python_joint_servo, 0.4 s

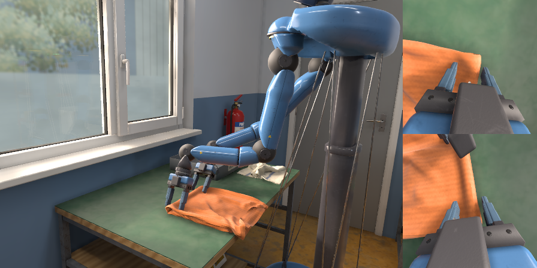R joints -47 36 34 41 -51 -74, 411 314 27, -12 63 -77, 98 18 0, 54. L joints 34 2 91 -23 -83 68, 369 512 26, -8 42 -91, 98 18 0, 58. Torso joints 750. Base. Camera -414 1281 546, 63 -75 -20, -76 -65 2
right.servo_j([-0.827, 0.625, 0.596, 0.719, -0.897, -1.294])
right.gripper.move(0.054)
left.servo_j([0.586, 0.032, 1.580, -0.405, -1.441, 1.180])
left.gripper.move(0.058)
torso.move(0.750)
base.move(0.000, 0.000, 0.000)

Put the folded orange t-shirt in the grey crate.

right.servo_j([-0.845, 0.561, 0.706, 0.692, -0.921, -1.238])
right.gripper.move(0.014)
left.servo_j([0.608, -0.005, 1.623, -0.395, -1.442, 1.164])
left.gripper.move(0.020)
